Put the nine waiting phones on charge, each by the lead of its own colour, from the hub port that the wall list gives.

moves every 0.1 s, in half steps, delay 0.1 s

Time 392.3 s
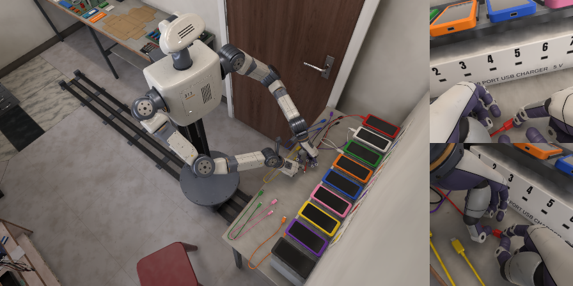C557 R568827419512595529593500464000t533578594i529610621m505540564r490538558l478537555e461761393 L587825421479591465413499548015t517474606i517432608m506456574r490460566l478461560e547769528

R505504499 L510496499
R505504499
R510500499
R513498494
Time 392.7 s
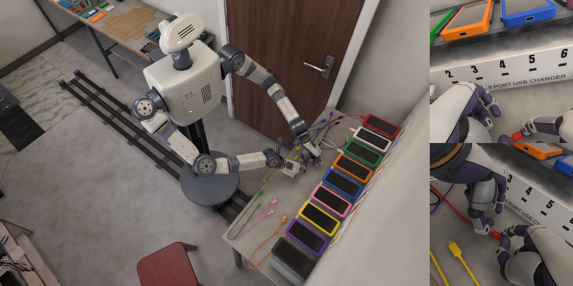C557 R569827418512595529593500464000t533578594i529610621m505540564r490538558l478537555e463759393 L591824421485593466408499540015t517474606i517432608m506456574r490460566l478461560e545772525

R514500492
R513502494
R514504496
R512506495
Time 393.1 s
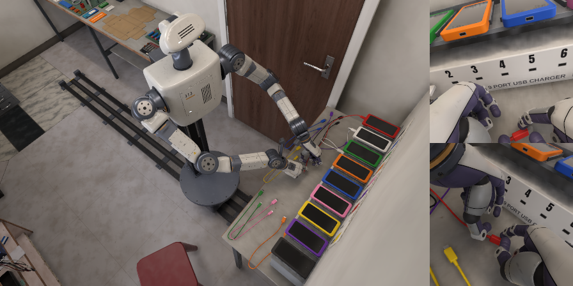C557 R572827417512595529593500464000t533578594i529610621m505540564r490538558l478537555e465758395 L591824421485593466408500540015t517474606i517432608m506456574r490460566l478461560e545772525

R509508496
R505508499
R501508498e508494502
R501506498e505492499
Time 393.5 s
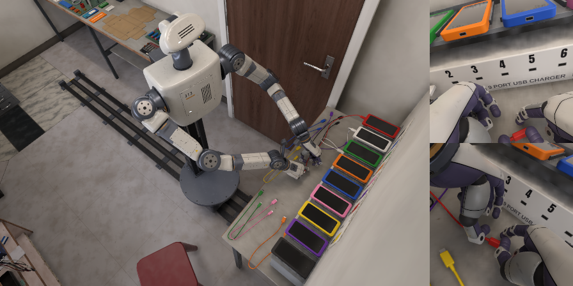C557 R574829416511595529593500464000t533578594i529610621m505540564r490538558l478537555e468757397 L591824421485593466408500540015t517474606i517432608m506456574r490460566l478461560e545772525

hold
hold
hold
R496488502
